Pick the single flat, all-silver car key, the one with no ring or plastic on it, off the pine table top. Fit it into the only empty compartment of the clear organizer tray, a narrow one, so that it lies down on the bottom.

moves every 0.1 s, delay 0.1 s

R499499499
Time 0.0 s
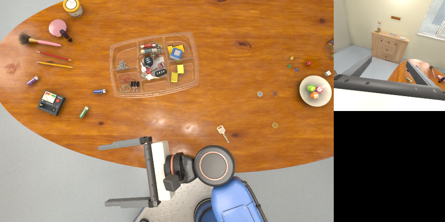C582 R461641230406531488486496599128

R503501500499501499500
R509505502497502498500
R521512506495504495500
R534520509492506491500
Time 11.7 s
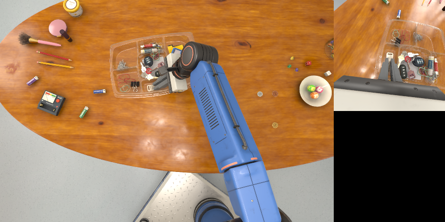C582 R491712307450586492485500599008

hold
hold
hold
hold
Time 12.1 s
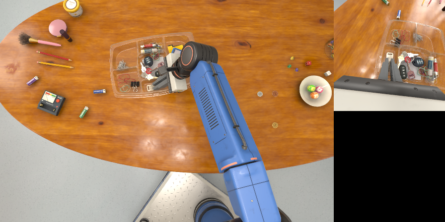C582 R491712307450586492485500599008

R500498499500500500510
R500498499500500500504
hold
hold
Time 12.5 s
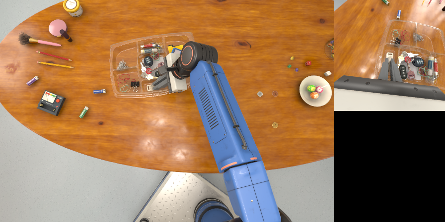C582 R490712307450586492485500599008

hold
hold
hold
hold
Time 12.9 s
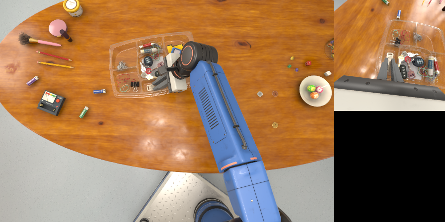C582 R490712307450586492485500599012

R500495499
R500489499
R500481499
R501474499
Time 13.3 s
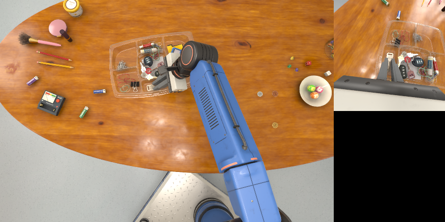C582 R490710307450586492485500599012

R501467497501500500540
R502462495501500500540
R503458490503500500540
R506458485504500500540
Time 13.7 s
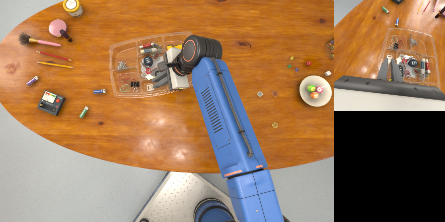C582 R491698306450587493485500599012

R507462483504500501540
R506473486503500501533
R503484491
R501491495501500500500
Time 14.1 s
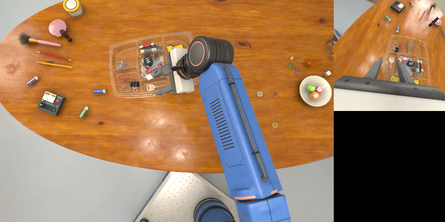C582 R493685301450586497485494599052

R500497499
hold
hold
R500498499
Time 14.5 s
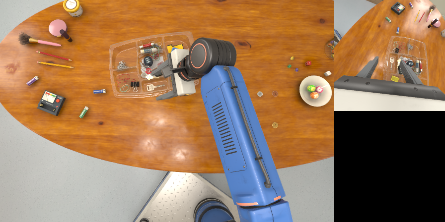C582 R494683300450586498485494599080

hold
hold
hold
hold
